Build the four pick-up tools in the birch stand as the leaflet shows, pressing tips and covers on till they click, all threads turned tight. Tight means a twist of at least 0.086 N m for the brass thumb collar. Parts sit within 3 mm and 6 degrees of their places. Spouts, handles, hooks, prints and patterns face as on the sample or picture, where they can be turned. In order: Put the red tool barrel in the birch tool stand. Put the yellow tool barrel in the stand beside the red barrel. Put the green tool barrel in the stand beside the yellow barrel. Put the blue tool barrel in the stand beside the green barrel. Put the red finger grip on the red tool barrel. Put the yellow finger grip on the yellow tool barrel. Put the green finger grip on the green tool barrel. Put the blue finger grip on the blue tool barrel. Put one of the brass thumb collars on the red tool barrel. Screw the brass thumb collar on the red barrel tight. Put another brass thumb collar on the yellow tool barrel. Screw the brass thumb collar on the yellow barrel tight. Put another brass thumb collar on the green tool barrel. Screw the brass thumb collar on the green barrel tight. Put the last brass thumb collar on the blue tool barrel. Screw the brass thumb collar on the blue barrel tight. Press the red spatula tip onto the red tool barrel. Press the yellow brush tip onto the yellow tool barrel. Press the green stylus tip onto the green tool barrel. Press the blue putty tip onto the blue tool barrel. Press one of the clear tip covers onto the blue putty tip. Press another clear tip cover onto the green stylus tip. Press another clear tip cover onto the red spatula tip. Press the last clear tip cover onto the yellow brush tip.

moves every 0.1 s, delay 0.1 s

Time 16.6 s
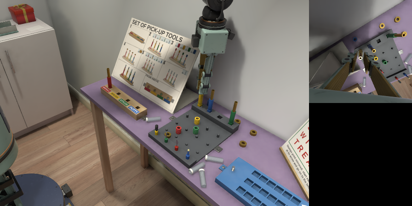C536 R547628454499600500507500400025e459467441

R500500500500500500475
hold
hold
hold
hold
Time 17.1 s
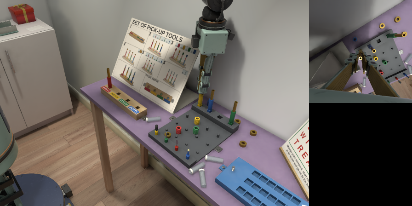C536 R547628454500600500507500400012e459467441

hold
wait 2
R500493500
R499484499
R497477496
R493475491
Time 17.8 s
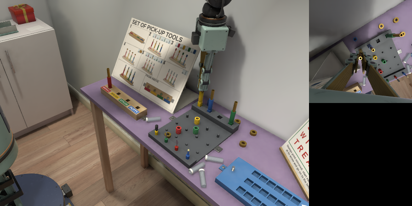C536 R547624453500600500507500400010e458465440

R483477481
R473479473
R463485476
R457490486
R452495498
